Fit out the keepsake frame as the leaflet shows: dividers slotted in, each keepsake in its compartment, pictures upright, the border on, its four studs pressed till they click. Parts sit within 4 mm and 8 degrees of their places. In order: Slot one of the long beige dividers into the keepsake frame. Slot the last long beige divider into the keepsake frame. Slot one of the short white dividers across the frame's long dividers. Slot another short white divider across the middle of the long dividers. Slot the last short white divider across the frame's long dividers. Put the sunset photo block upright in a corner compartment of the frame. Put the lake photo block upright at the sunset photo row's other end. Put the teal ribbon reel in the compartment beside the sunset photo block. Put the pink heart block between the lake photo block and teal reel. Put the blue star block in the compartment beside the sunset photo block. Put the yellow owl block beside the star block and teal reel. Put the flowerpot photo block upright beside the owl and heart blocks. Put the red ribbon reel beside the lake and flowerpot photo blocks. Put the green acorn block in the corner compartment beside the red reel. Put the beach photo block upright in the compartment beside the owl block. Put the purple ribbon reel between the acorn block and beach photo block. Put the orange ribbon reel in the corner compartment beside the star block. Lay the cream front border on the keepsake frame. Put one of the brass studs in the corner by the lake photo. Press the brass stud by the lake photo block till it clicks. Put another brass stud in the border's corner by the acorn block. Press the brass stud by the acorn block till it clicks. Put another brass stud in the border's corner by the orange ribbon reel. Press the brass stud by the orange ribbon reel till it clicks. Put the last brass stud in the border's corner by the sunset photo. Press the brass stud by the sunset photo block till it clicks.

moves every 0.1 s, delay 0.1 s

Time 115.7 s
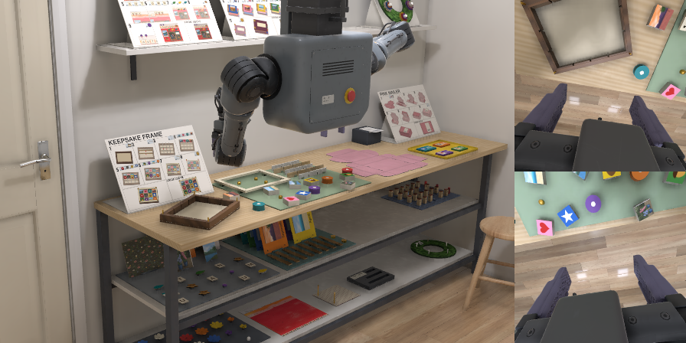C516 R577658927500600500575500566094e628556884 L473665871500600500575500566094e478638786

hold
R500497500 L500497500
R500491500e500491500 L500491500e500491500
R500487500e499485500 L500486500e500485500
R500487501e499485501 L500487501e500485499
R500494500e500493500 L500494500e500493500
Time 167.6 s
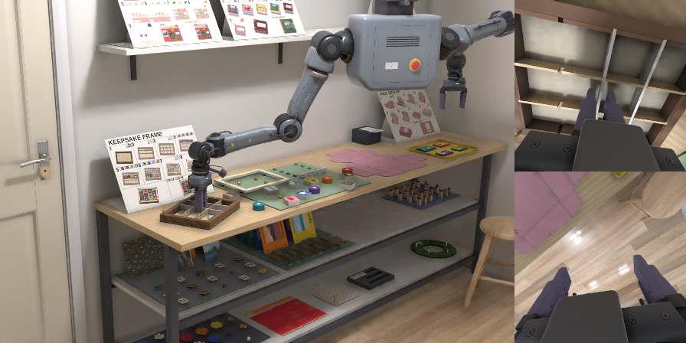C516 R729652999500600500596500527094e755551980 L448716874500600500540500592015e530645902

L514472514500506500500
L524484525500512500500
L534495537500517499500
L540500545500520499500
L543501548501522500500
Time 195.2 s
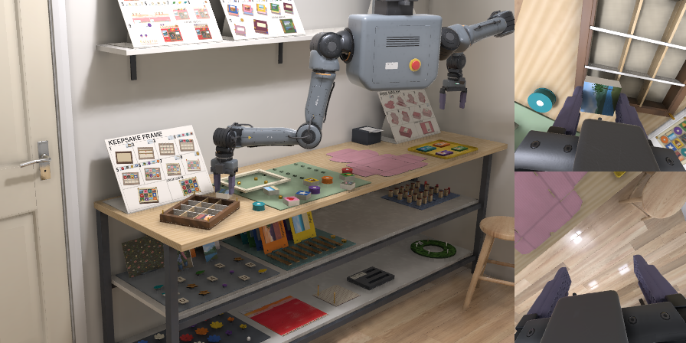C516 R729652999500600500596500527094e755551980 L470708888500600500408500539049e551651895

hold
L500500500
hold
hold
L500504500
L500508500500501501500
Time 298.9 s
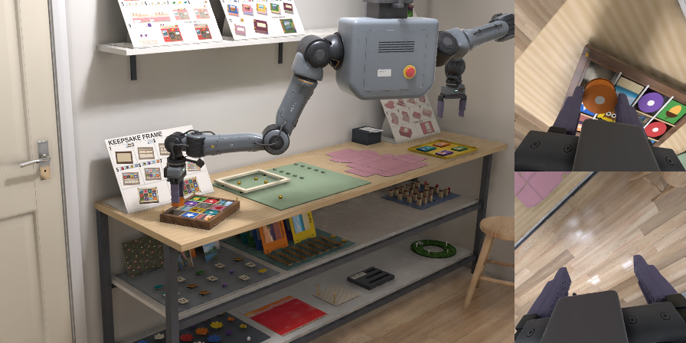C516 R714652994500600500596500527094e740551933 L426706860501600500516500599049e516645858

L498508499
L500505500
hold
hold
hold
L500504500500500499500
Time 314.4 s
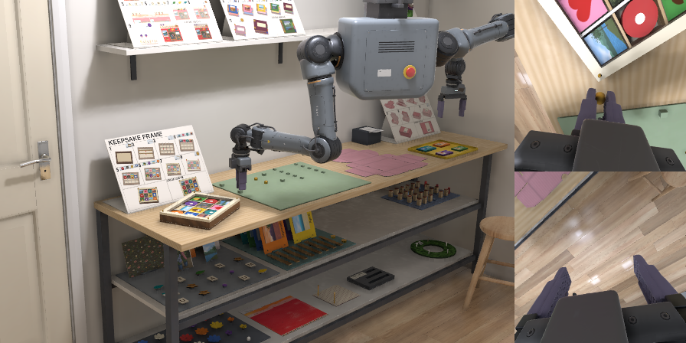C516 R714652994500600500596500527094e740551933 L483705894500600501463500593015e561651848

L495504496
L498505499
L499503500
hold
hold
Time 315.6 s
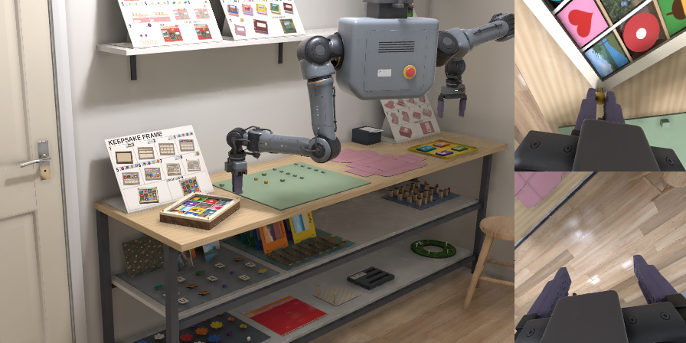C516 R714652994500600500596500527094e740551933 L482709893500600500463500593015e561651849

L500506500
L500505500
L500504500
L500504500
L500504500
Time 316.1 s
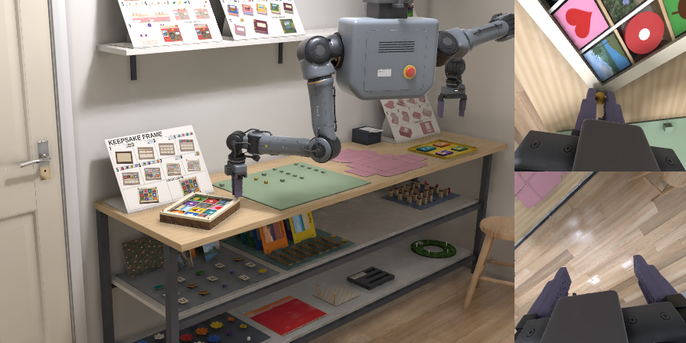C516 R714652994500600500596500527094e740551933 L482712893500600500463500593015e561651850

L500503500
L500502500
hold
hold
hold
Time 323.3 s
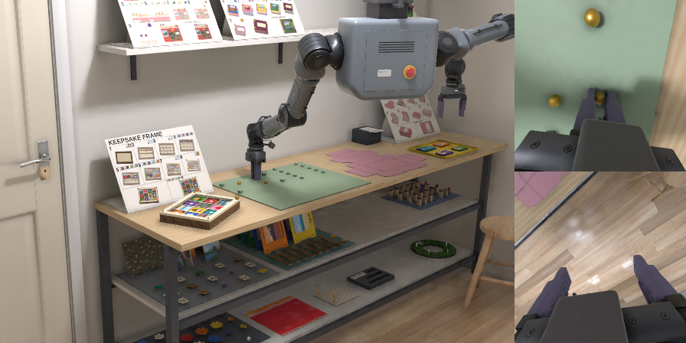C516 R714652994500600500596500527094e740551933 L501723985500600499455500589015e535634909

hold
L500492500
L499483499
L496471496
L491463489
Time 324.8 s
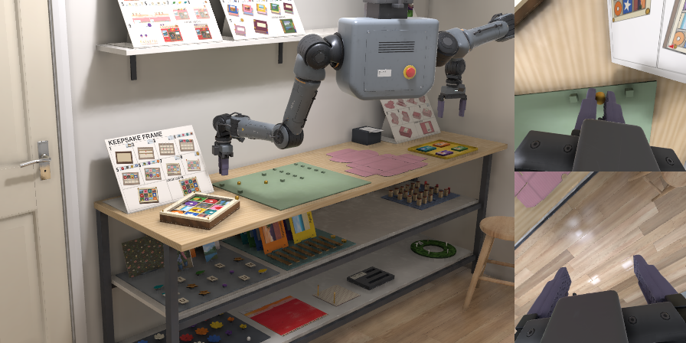C516 R714652994500600500596500527094e741551933 L465705942500600500460500592015e529647880

L460500453500501500500
L461500454500502501500
L464500458
L469500463499501500500
L478500474
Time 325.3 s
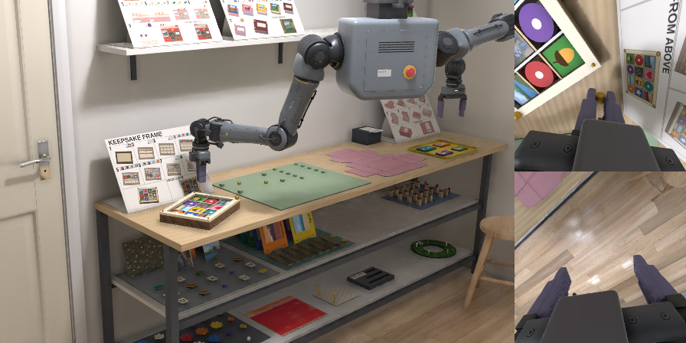C516 R714652994500600500596500527094e741551933 L442706915500600500463501593015e522646873

L488500486
L496503495
L499505499
hold
L500501500
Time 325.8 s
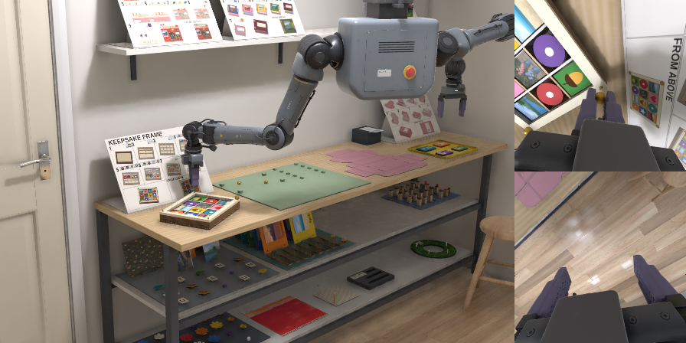C516 R714652994500600500596500527094e740551933 L439707912500600499463501593015e520646873

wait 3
L501502501501501500500
L501504501
L501506501
L500506500
L500505500
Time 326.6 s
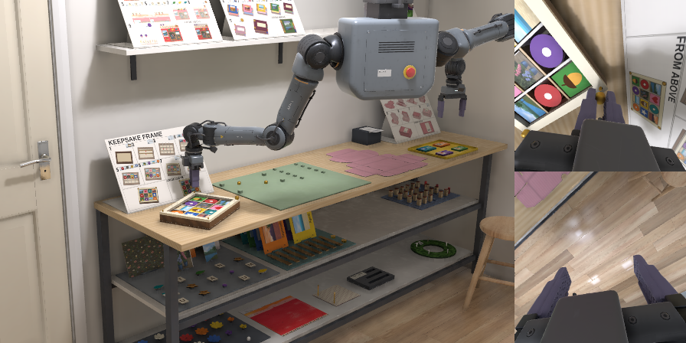C516 R714652994500600500596500527094e740551933 L439709912500600500464500593015e520646873

L500505500
L500505500
L500505500
L500505500
L500504500
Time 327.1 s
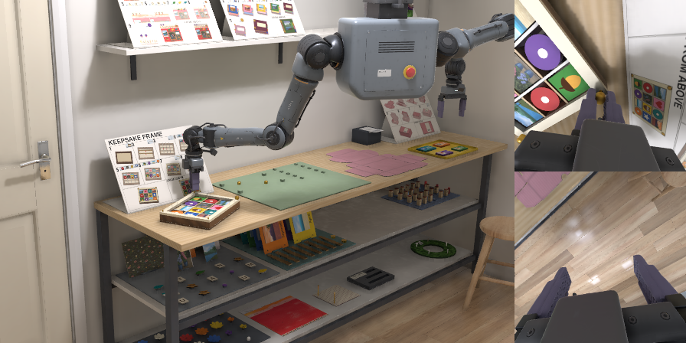C516 R714652994500600500596500527094e740551933 L439712912500600500464500593015e520646873

L500503500
L500503500
hold
hold
hold
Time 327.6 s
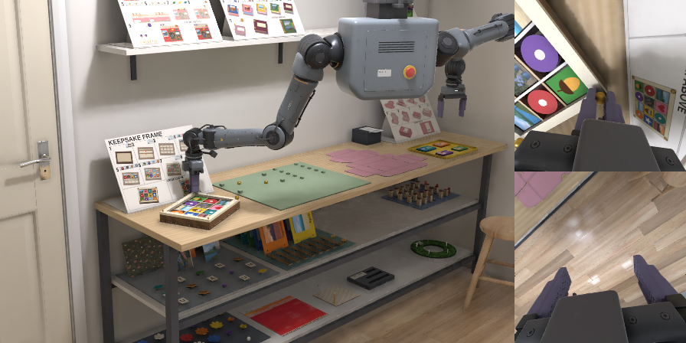C516 R714652994500600500596500527094e740551933 L439713912500600500464500593015e520646874

L500502500
L500503500500500500510
L500502500500500500507
hold
hold
hold
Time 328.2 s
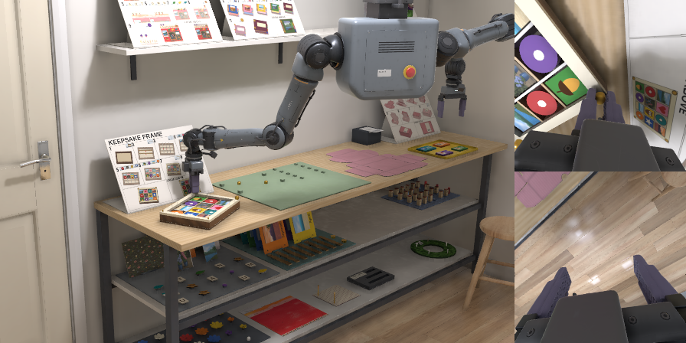C516 R714652994500600500596500527094e740551933 L439714912500600500464500593015e520646874

hold
L500499500
L500495500
L500491500
L500490500
L500492500
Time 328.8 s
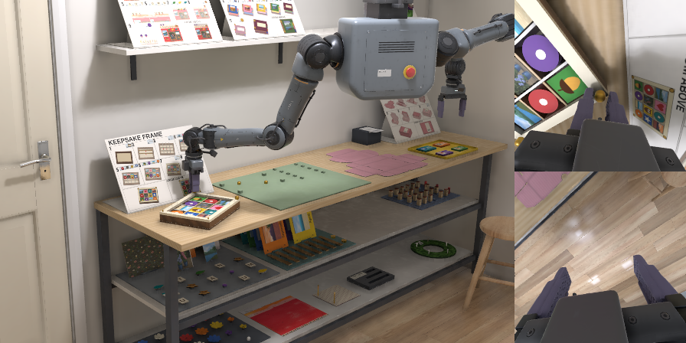C516 R714652994500600500596500527094e740551933 L439712912500600500464500593022e520646873

L500495500
hold
hold
L500500500500500500478
hold
hold
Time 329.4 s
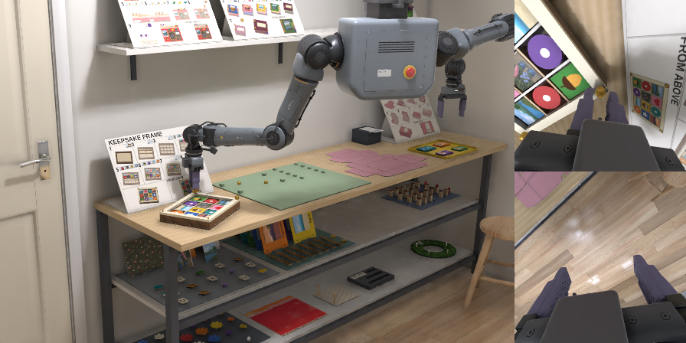C516 R714652994500600500596500527094e740551933 L439710912500600500464500593022e520646873

hold
hold
hold
L500501500
L500503499
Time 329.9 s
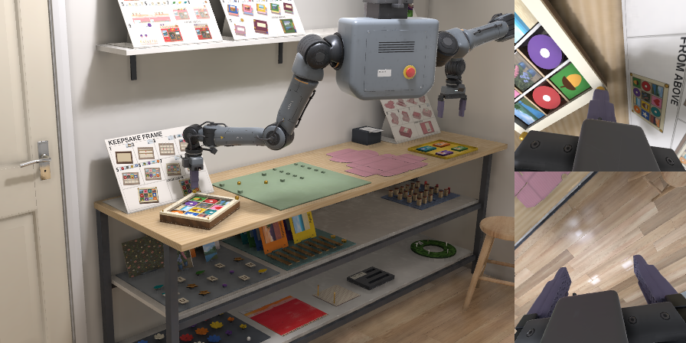C516 R714652994500600500596500527094e740551933 L439710912500600500464500593000e520646873

L501504498
L501506498
L501507499
L500507500
L501510500
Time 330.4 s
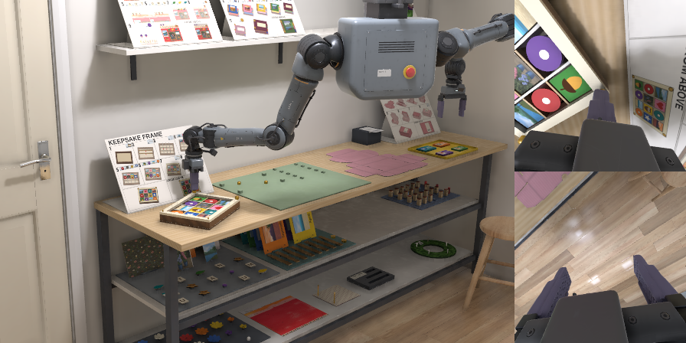C516 R714652994500600500596500527094e740551933 L439711911500600500464500593000e521646873

hold
hold
L501503500
L501498500
L500497500
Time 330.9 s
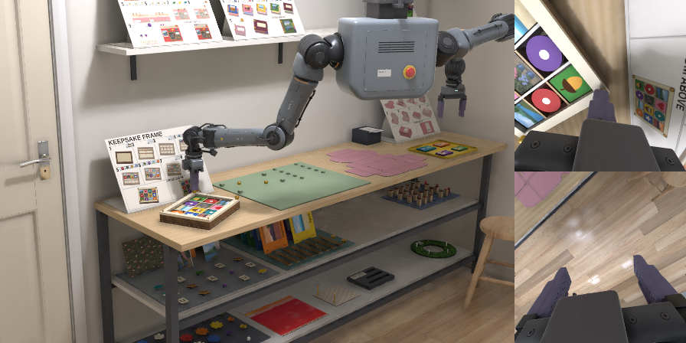C516 R714653994500600500596500527094e740551933 L439712911500600500464500593000e521646873

L499497500
hold
hold
L501493500500500500532
L503486501
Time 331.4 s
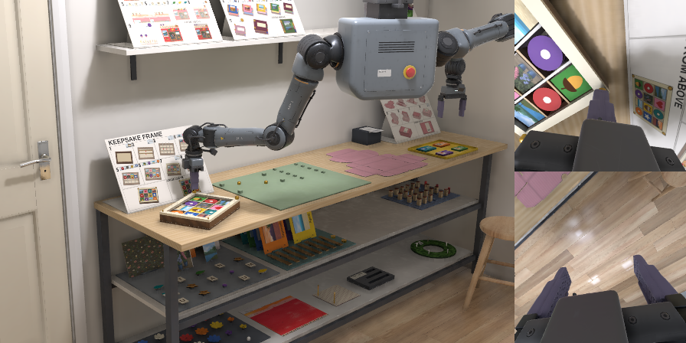C516 R714652994500600500596500527094e740551933 L439709911500600500464500593000e521646873

L510487507
L520492513500499500500
L532497523
L541499531500498500500
L544500538
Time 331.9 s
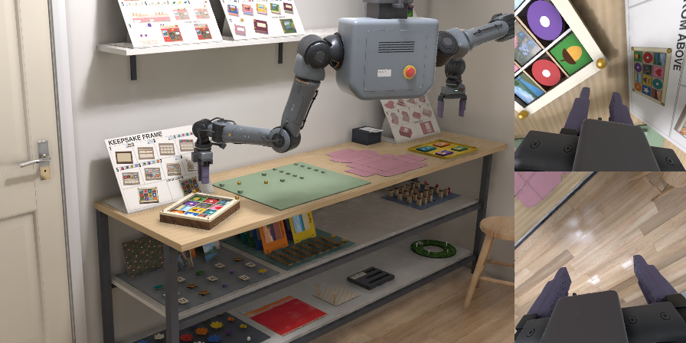C516 R714652994500600500596500527094e740551933 L450705919500600500462500593032e526648872

L543501542500498500500
L539500545500497499500
L535500548
L531500551501498500500
L528500553501498500500
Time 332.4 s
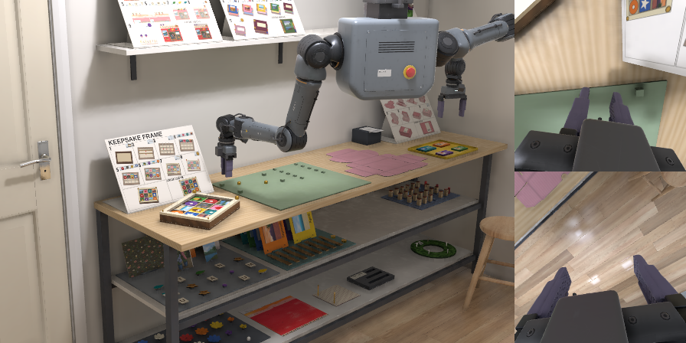C516 R714652994500600500596500527094e740551933 L474705946500600500458500591032e532648878

L524504552500498500500
L518509548500498500500
L512517534e499489526
L507521521e499492517
L502519508
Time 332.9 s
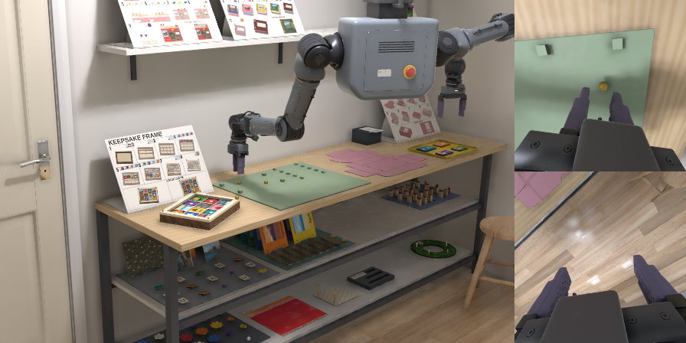C516 R714652994500600500596500527094e740551933 L483711967500600500456500590032e531643892

L500512502
L500506500
hold
hold
hold
L500505499
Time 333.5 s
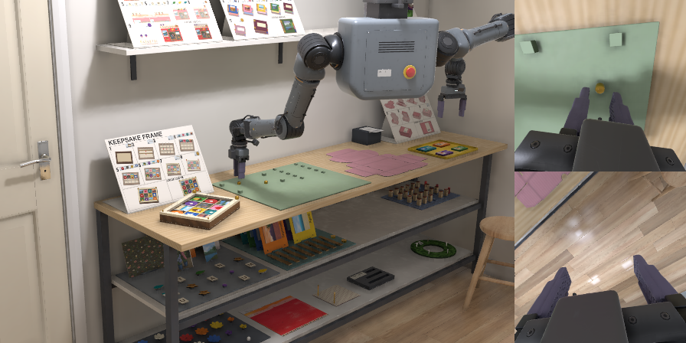C516 R714652994500600500596500527094e740551933 L483716969500600500456500590032e531642895

L500510499
L500515500
L500516500500499500468
L500511500
L500506500
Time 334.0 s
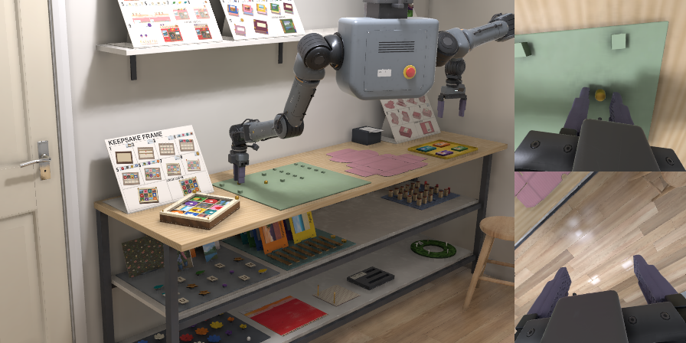C516 R714652994500600500596500527094e740551933 L483722968500600500455500589032e531641897

hold
hold
L500500500
hold
hold
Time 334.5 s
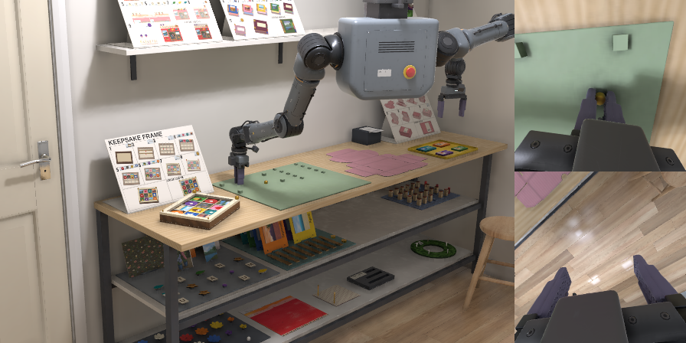C516 R714652994500600500596500527094e740551933 L483723968500600500455500589015e531641897

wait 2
L500491500
L499481499
L496469494
L491462486500501500500
L483469471
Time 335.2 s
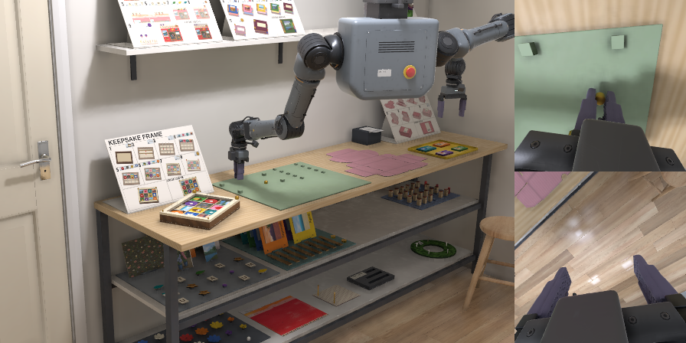C516 R714652994500600500596500527094e740551933 L482715967500600500455499589015e531642894

L475481457499501499500
L469492448499501499500
L466498446500501500500
L466500444500501500500
L467500444499501500500
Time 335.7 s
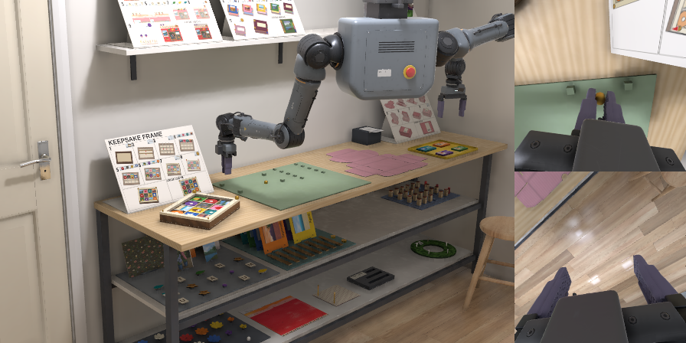C516 R714652994500600500596500527094e740551933 L468705945500600501457499590015e531648879

L466500445
L466500445500501501500
L467500444500502500500
L467500444
L466500445499501500500
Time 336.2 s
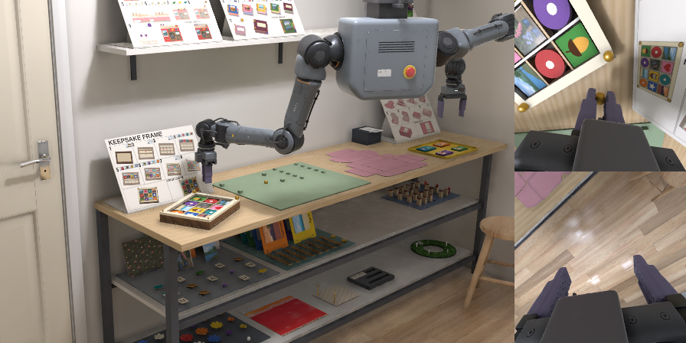C516 R714652994500600500596500527094e740551933 L448705911501600501459500591015e528649869

L466500444499501501500
L467500444500501501500
L467500445500501500500
L467500445500502500500
L467499445
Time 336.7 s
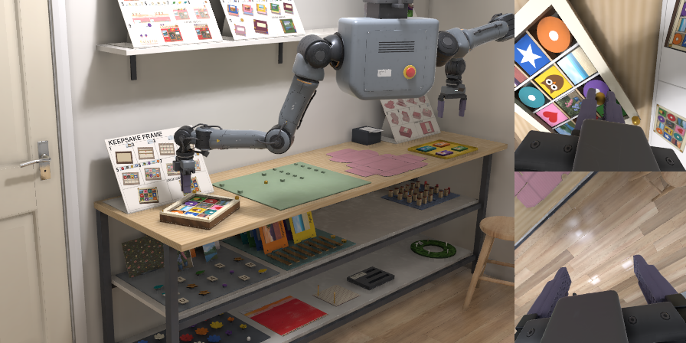C516 R714652994500600500596500527094e741551933 L429705880500600501461500592015e517646863

L469500448
L472500455499501501500
L481499468
L489500481
L496503492
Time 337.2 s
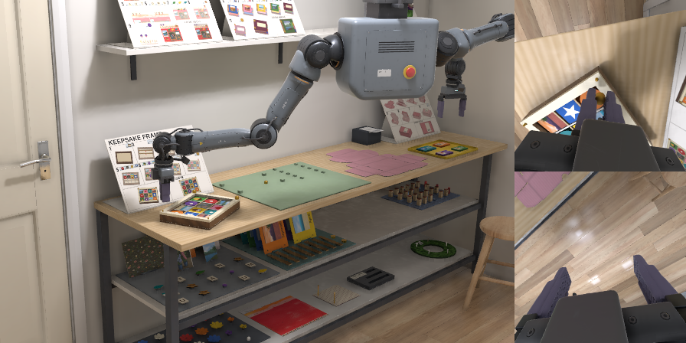C516 R714652994500600500596500527094e740551933 L415705856500600500463500593015e505640857

L499505498500500500500
hold
hold
hold
L500502501
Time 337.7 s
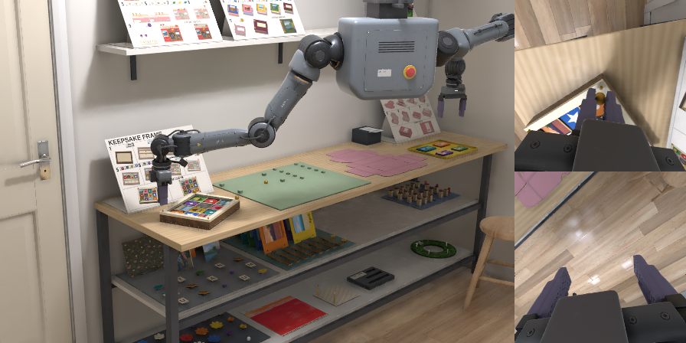C516 R714652994500600500596500527094e740551933 L414707855500600500463500593015e504639857

L499504501
L498504501
L499505500
L500506500
L501506500
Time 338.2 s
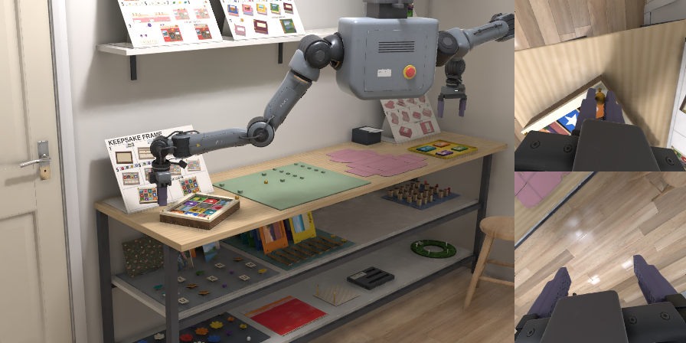C516 R714652994500600500596500527094e740551933 L414709855500600500463500593015e503639857

L500505500
L500505500
L500505500
L500505500
L500504500
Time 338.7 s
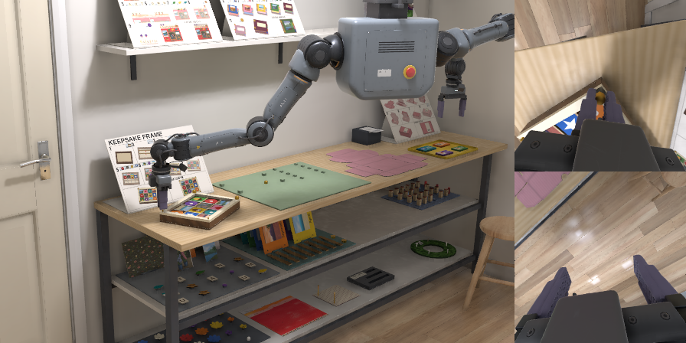C516 R714652994500600500596500527094e740551933 L414712855500600500463500593015e503638857

L500503500
L500502500
hold
hold
L500502500
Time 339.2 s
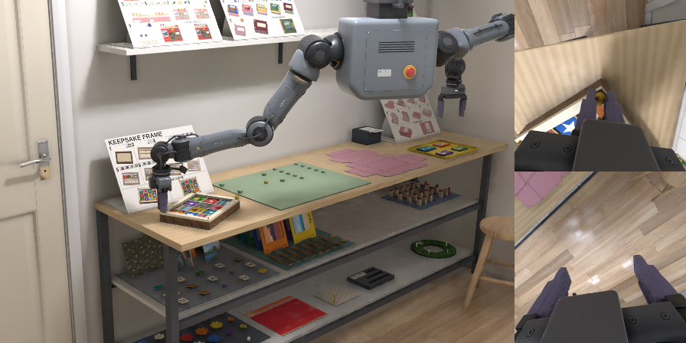C516 R714652994500600500596500527094e740551933 L414713855500600500463500593015e503638857

L500503500500500500510
L500502500500500500507
hold
hold
hold
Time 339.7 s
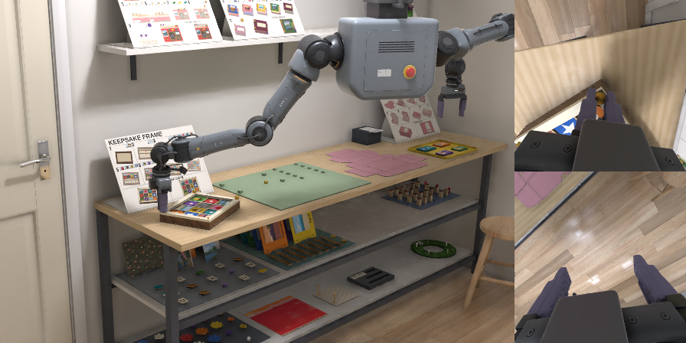C516 R714652994500600500596500527094e740551933 L414714855500600500463500593022e502638857

hold
hold
L500495500
L500490500
L500490500
L500492500
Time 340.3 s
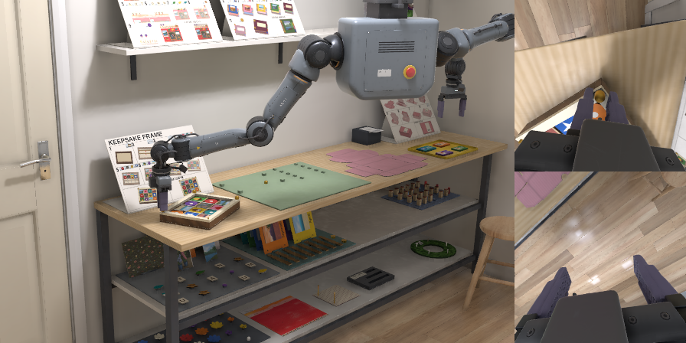C516 R714652994500600500596500527094e740551933 L414712855500600500463500593022e503639857

hold
L500499500
L500500500500500500478
hold
hold
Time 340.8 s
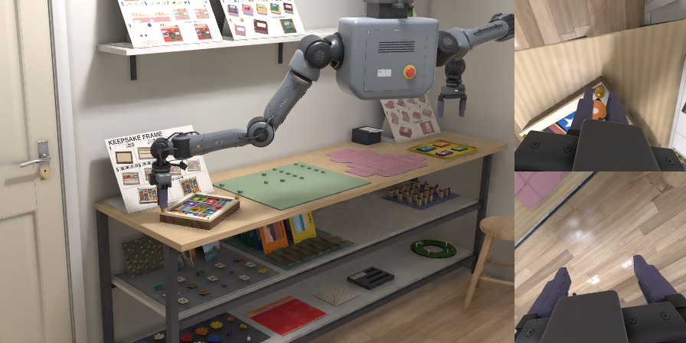C516 R714652994500600500596500527094e740551933 L414710855500600500463500593022e503639857

hold
hold
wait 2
L501502499
L501505498
L501506498
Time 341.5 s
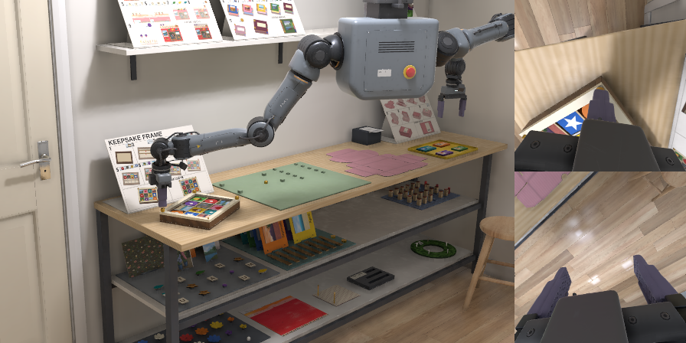C516 R714652994500600500596500527094e740551933 L414710855500600500463500593000e503639857

L500506499
L500508500
L501510500
L501510500
hold
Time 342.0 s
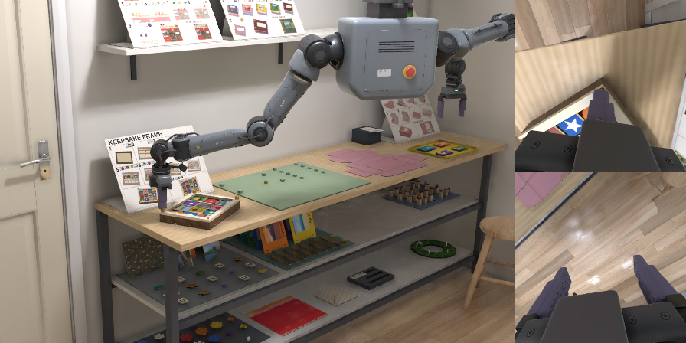C516 R714653994500600500596500527094e740551933 L414711855500600501463500593000e503638857

L501504499
L501498499
L501497499
hold
hold
hold
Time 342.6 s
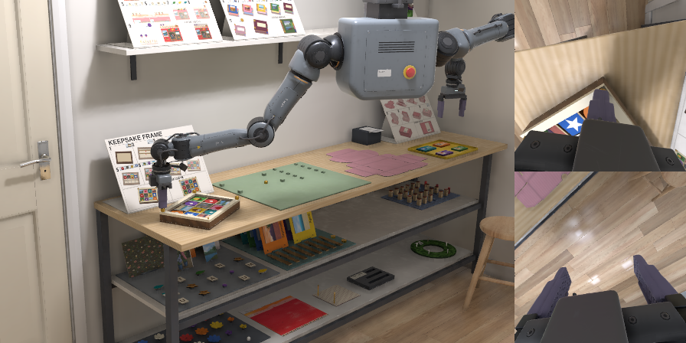C516 R714652994500600500596500527094e740551933 L414711855500600500463500593000e504639857

L500502501
L500504501
L500505500
L500506500
L501509500
L501511500
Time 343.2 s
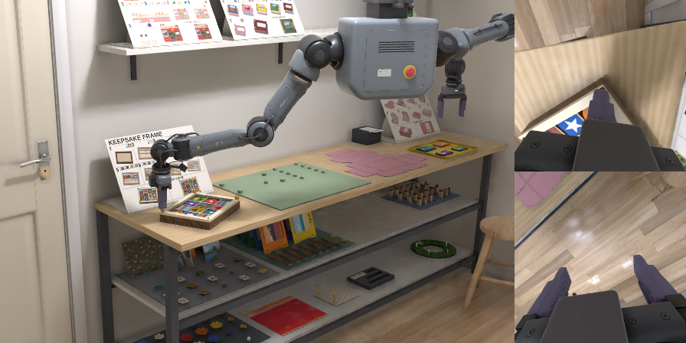C516 R714652994500600500596500527094e740551933 L414711855500600500463500593000e503639857

L501511500
L501512500
hold
hold
hold
L501504500
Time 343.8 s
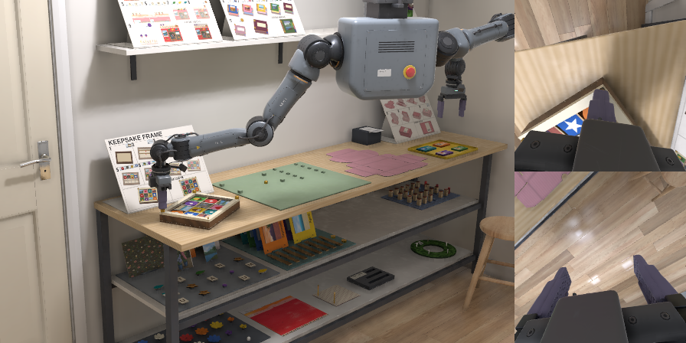C516 R714653994500600500596500527094e740551933 L414712855501600501463500593000e503638857

L501497500499500500532
L501492501
L502489503
L509494511
L518499522
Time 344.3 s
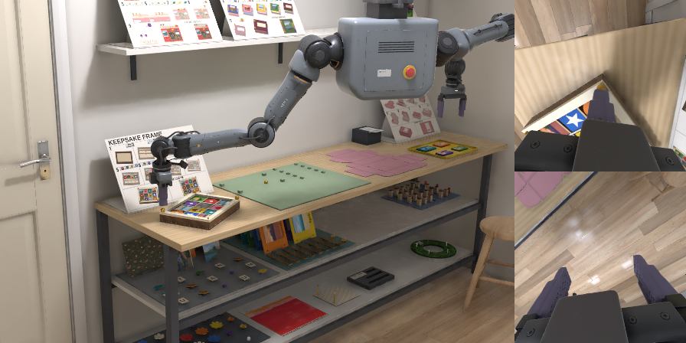C516 R714652994500600500596500527094e740551933 L415708856501600500463500593000e504639857

L529501535
L537501544500499500500
L541501549
L541501550500499500500
L541500550500498500500
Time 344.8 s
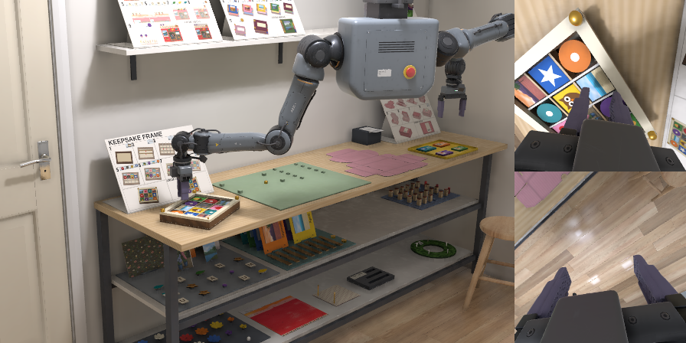C516 R714652994500600500596500527094e740551933 L436708881500600499462500593032e524649863

L541500550
L541501550
L541501549501499500500
L541500549
L541500550500499499500
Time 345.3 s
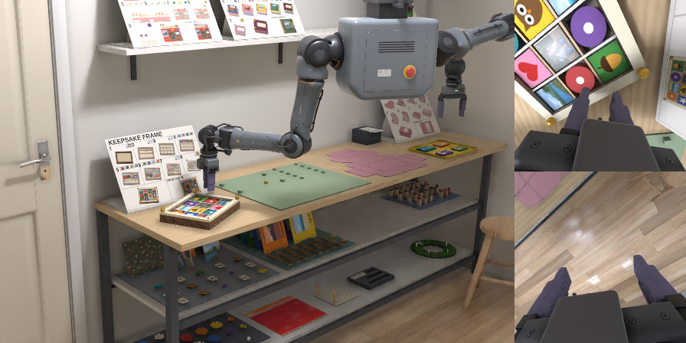C516 R714652994500600500596500527094e740551933 L459708908499600500460500592032e538652864

L541501550500499499500
L540500549500499500500
L541500549500499500500
L541500550
L540500550501499500500
